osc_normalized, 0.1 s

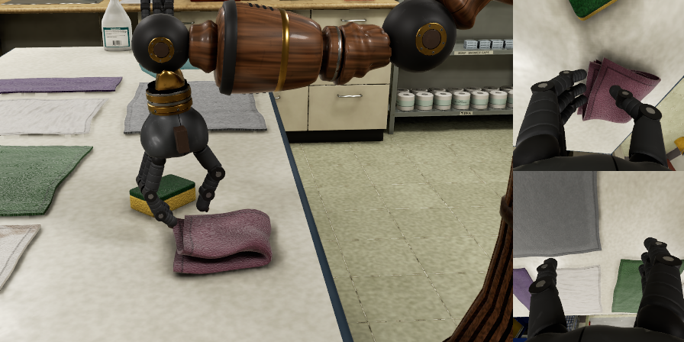R 699 -237 234, 0 0 -100, 0 100 0, 126, tips 0 -75 145, 23 74 147, 0 74 147, -23 74 147. L 645 275 57, -8 -3 -100, -96 -26 8, 35, tips 0 26 144, 23 -26 147, 0 -26 147, -23 -25 147. Camera 606 1095 433, -7 -93 -37, -100 8 -1

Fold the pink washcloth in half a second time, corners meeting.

[0.000, 0.000, 0.000, 0.000, 0.000, 0.000, -1.00, 0.000, 0.000, 0.000, 0.000, 0.000, 0.000, 0.000, 0.000, 0.000, 0.000, 0.000, 0.000, 0.005, -0.032, -0.011, -0.003, 0.024, 0.063, 0.53, 0.000, 0.000, 0.000, 0.000, 0.000, 0.000, 0.000, 0.000, 0.000, 0.000, 0.000, 0.000]
